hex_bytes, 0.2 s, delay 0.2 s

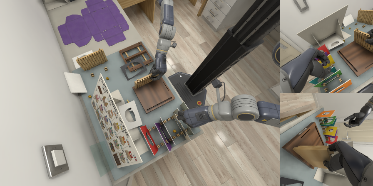R 61 675 343, -60 76 -25, 42 3 -91, 9, tips 10 36 123, 24 60 125, 5 61 125, -10 43 56, -22 42 51. L 201 611 115, -9 97 24, 93 0 35, 12, tips 15 -33 124, 23 -60 125, 6 -60 126, -10 -40 66, -21 -39 60. Base. Camera 813, -1 94 33, 100 1 0

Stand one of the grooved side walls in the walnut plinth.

8057F38017F77F9806FFF800800800800800800800800800800800800800800800800800800800800800DF4800800800800800800800800800800800800800800800800800800
